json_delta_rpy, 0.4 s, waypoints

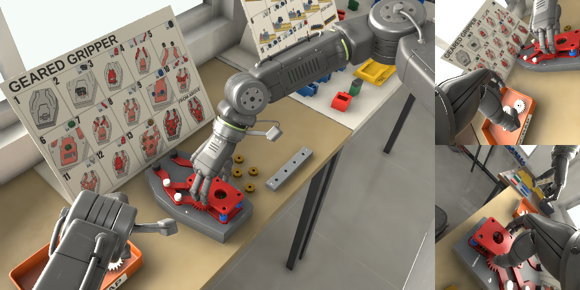R 483 -72 77, 0 0 -100, 9 100 0, 55, tips 13 7 104, 20 75 105, 5 75 105, -9 35 47, -18 35 43. L 517 129 137, 0 1 -100, -80 61 0, 32, tips 13 -9 92, 13 -70 92, 5 -37 62, -8 -34 56, -18 -32 50. Base. Camera 199 316 701, 40 -56 -72, -80 -59 1

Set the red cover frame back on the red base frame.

{"right": {"position": {"x": 0.0, "y": -0.4, "z": -3.8}, "grip": 0.51, "thumb": {"thumb_x": -0.1, "thumb_y": 12.7, "thumb_z": -0.9}, "index": {"index_x": -0.4, "index_y": -6.5, "index_z": 0.1}, "middle": {"middle_x": -0.1, "middle_y": -7.6, "middle_z": -0.6}, "ring": {"ring_x": -0.2, "ring_y": 0.2, "ring_z": -0.2}, "little": {"little_x": 0.6, "little_y": -0.8, "little_z": 0.5}}, "left": {"position": {"x": 0.0, "y": 0.1, "z": 0.0}, "rotation": {"roll": 0.1, "pitch": 0.0, "yaw": 0.0}, "thumb": {"thumb_x": 0.0, "thumb_y": -0.4, "thumb_z": 0.1}, "index": {"index_x": 0.0, "index_y": 0.1, "index_z": 0.0}, "middle": {"middle_x": 0.0, "middle_y": 0.0, "middle_z": 0.1}, "ring": {"ring_x": 0.0, "ring_y": 0.0, "ring_z": 0.2}, "little": {"little_x": 0.3, "little_y": 0.0, "little_z": 0.0}}, "base": {"forward": 0.1, "left": -0.1, "turn_left": 0.0}}
